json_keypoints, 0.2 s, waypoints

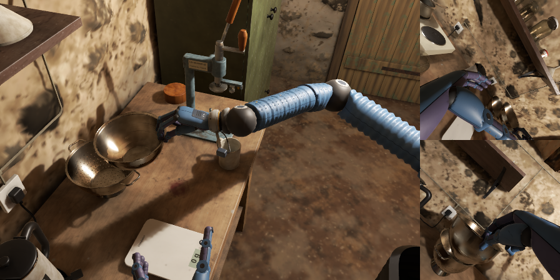R 944 -89 1147, 70 13 -71, 69 13 71, 3, tips 14 35 144, 23 52 142, 6 53 142, -9 36 58. L 736 309 1284, 56 -82 7, -79 -52 33, 116, tips 15 27 139, 23 -111 142, 6 -111 142, -11 -111 137. Camera 566 615 1864, 23 -70 -68, -95 -32 1
{"right": {"points": [860.2, -104.0, 1231.9, 935.9, -90.3, 1139.1, 951.7, -87.3, 1155.2], "thumb": [14.2, 34.5, 144.1], "index": [22.6, 51.9, 142.2], "middle": [5.7, 52.7, 142.4], "ring": [-8.9, 35.8, 57.6]}, "left": {"points": [668.1, 407.3, 1276.4, 681.8, 273.5, 1306.7, 789.6, 343.7, 1262.2], "thumb": [15.1, 26.8, 138.8], "index": [23.1, -110.9, 142.2], "middle": [6.0, -110.8, 142.1], "ring": [-10.5, -111.5, 137.5]}}

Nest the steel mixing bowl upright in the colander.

{"right": {"points": [911.6, -97.8, 1228.8, 989.7, -84.1, 1138.1, 1003.4, -81.7, 1152.5], "thumb": [20.6, 72.7, 135.8], "index": [19.8, 33.7, 132.9], "middle": [5.2, 34.2, 130.9], "ring": [-8.9, 35.9, 57.7]}, "left": {"points": [668.1, 407.7, 1275.3, 681.7, 273.8, 1305.5, 789.7, 343.9, 1261.1]}}
